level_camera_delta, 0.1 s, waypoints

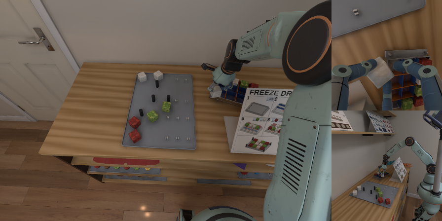R 243 574 529, -2 96 27, 78 -15 61, 39, tips 0 -29 147, 20 11 144, -26 17 147. Base. Camera 698, 0 83 56, 100 0 0

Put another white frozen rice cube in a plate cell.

R550499530505524500486t500505499i502501501m504494498 B500500500
